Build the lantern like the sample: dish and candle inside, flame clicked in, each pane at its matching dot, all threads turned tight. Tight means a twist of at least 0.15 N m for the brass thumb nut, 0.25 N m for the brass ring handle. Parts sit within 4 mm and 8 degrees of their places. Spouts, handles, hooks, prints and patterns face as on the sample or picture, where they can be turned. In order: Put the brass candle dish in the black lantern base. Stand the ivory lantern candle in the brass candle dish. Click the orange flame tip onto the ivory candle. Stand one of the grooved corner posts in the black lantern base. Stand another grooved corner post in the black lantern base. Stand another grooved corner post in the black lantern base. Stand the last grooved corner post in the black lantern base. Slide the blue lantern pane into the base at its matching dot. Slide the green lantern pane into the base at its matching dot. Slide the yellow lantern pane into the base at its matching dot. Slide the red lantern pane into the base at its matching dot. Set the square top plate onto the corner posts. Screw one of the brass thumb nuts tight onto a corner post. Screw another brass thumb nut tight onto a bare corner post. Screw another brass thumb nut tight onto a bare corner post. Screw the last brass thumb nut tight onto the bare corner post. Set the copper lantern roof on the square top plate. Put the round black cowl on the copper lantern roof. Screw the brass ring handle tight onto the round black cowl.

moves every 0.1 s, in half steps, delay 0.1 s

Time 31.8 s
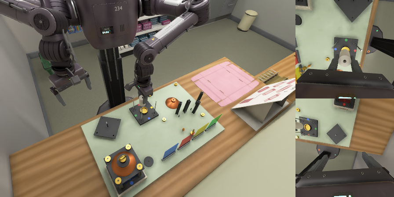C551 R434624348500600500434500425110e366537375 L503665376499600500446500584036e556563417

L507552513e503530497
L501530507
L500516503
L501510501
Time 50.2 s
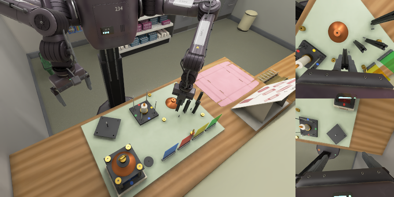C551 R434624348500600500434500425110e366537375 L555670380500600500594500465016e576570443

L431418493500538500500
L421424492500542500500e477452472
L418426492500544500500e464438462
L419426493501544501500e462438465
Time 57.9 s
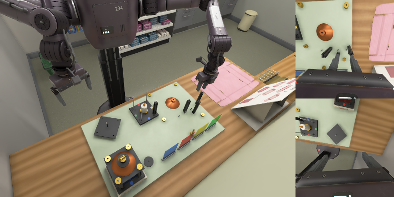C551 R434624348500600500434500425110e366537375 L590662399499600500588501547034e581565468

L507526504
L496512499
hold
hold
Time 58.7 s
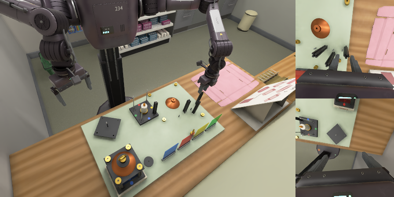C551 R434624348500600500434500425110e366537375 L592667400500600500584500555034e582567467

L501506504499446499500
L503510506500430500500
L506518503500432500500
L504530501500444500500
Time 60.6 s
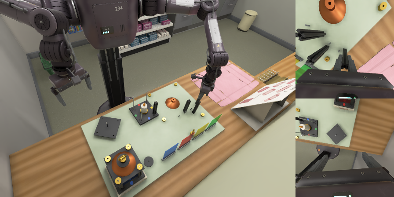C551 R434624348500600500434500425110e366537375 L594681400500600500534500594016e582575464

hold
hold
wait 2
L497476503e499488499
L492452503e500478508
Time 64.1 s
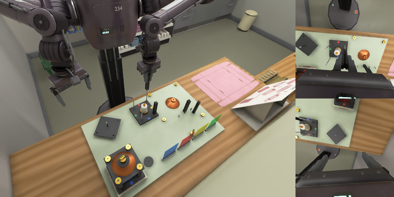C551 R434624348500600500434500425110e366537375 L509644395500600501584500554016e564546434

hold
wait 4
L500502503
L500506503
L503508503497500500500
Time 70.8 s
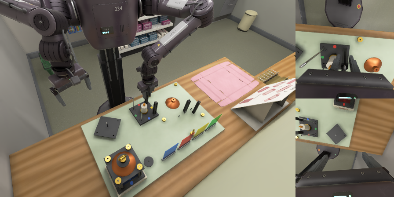C551 R434624348500600500434500425110e366537375 L509678395500600500584500554028e563565423

L500486503
L499466501
L501436501
L507404501500500500506
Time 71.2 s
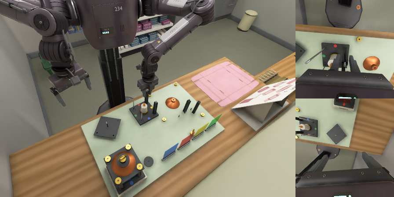C551 R434624348500600500434500425110e366537375 L509672395500600500584500554028e563563424

L537408497500498500500
L579438491500494500500e532464568
L610470485500492500500
L623494481500492500500
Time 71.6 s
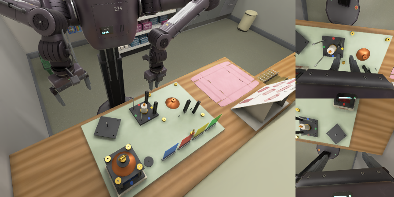C551 R434624348500600500434500425110e366537375 L521655393500600499582501557034e568553436

L624506482500492500500
L623508481500490500500e526526545
L622508482501490499500e519528530
L623508484500492497500e510516518
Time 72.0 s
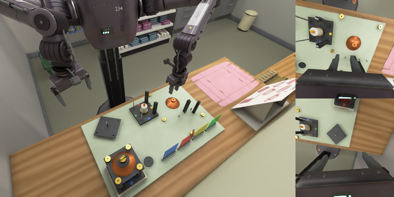C551 R434624348500600500434500425110e366537375 L549657388499600500578501562034e576556449

L622506482499492499500e509522511
L620506481499492499500e507526501
L609518484500492500500
L589532487500494497500e498528476
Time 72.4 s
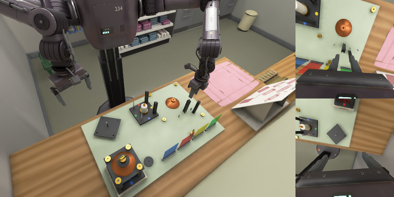C551 R434624348500600500434500425110e366537375 L576659384499600500574501567034e578561453

L554536491500496497500e500532480
L518530498
L499518501
hold
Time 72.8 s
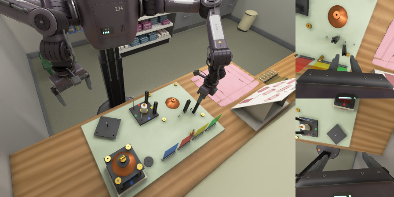C551 R434624348500600500434500425110e366537375 L586666382500600500572500569034e578566450

hold
hold
hold
hold
hold
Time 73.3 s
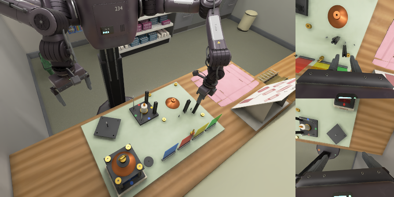C551 R434624348500600500434500425110e366537375 L586667382500600500573500569034e578567450

L497498500
hold
hold
L497502503
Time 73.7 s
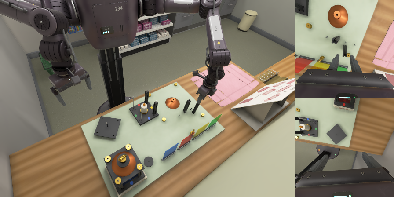C551 R434624348500600500434500425110e366537375 L586667382500600500572500569034e578567450

L496518504500494500500
L494536503500490500500
L496552501500492500500
L497556503
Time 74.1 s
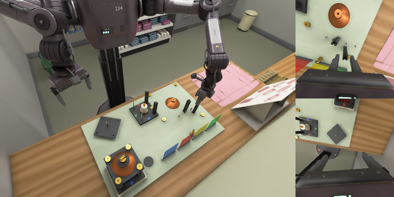C551 R434624348500600500434500425110e366537375 L585672382500600500569500572034e578569449

L499544504
L499526501
L499510501
hold
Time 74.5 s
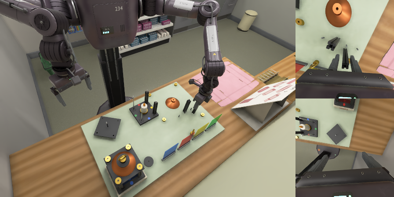C551 R434624348500600500434500425110e366537375 L585681382500600500569500573034e578573446

hold
L500498503499500499475
hold
hold
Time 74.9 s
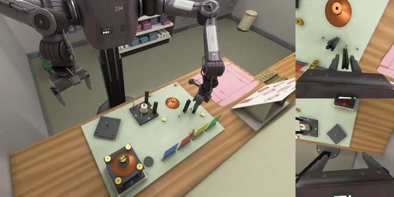C551 R434624348500600500434500425110e366537375 L585681382501600500569500573034e578574447

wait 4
L497498503500500500504
hold
hold
L499498501
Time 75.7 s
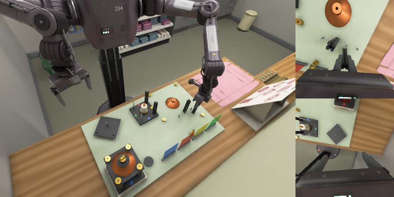C551 R434624348500600500434500425110e366537375 L585681382500600500569500573016e578574447

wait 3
L499478501
L497454500
L492424500500498500500
L483404500501492501500e499458510
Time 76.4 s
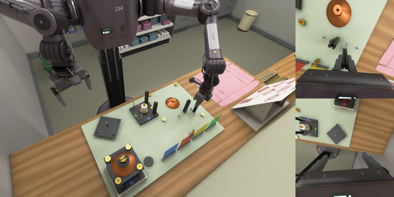C551 R434624348500600500434500425110e366537375 L585677382501600500569500573016e578572448

L469396495500486500500e496454507
L455400492500480500500
L432420486501470501500
L412440481501460501500e483464472
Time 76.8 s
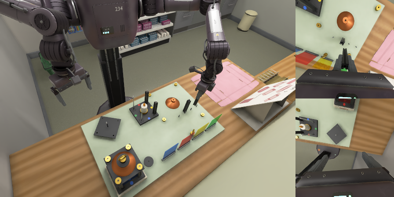C551 R434624348500600500434500425110e366537375 L579655381501600499561500579016e578563452

L401460478501456499500e477466458
L394474477501452499500e474472452
L392480478500450500500e471476449
L392480478499452501500e464470448
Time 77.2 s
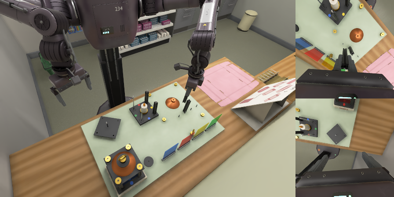C551 R434624348500600500434500425110e366537375 L558645376501600500531499595016e574556445

L392480478499452501500e460474444
L394478477500450500500e454476441
L394480477500450500500e449476441
L394480477499450501500e443474444
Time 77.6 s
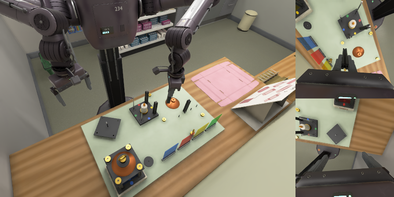C551 R434624348500600500434500425110e366537375 L534641370501600500494500600016e565549433

L395480478499450501500e442482445
L397484479500452500500e437488447
L415502484501460501500e442494454
L439520488499470501500e460508463
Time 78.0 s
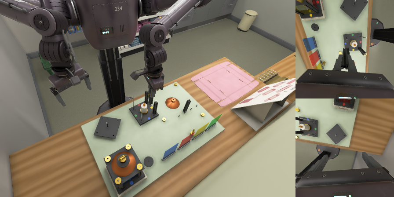C551 R434624348500600500434500425110e366537375 L510637365501600500458500591016e552545421

L470524496499484501500e481516476
L493520501e494514489
L503516503
L503512506
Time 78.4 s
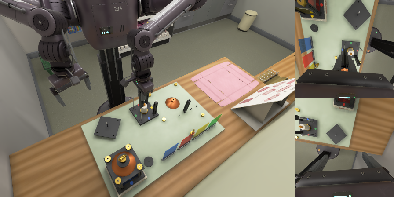C551 R434624348500600500434500425110e366537375 L501642363501600500446500584016e547546416

L501506504
hold
hold
hold
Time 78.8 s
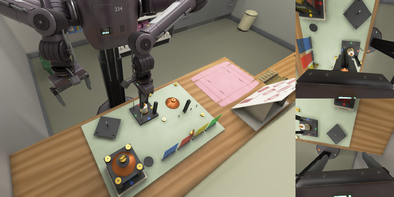C551 R434624348500600500434500425110e366537375 L502644363501600500446500584016e547548416

hold
hold
L503498503
L504498504
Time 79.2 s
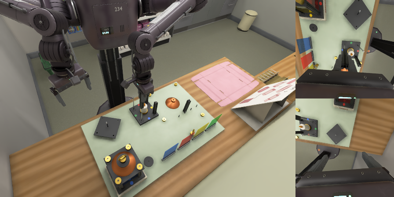C551 R434624348500600500434500425110e366537375 L502644363501600500446500584016e547548416

hold
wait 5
L501500504
L501504504500498500500
L501508504
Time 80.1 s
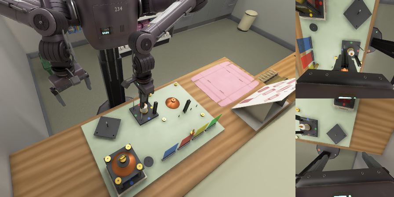C551 R434624348500600500434500425110e366537375 L502644363501600500446500584016e547548416

L503508503
L503508503
L501508504
L501506504
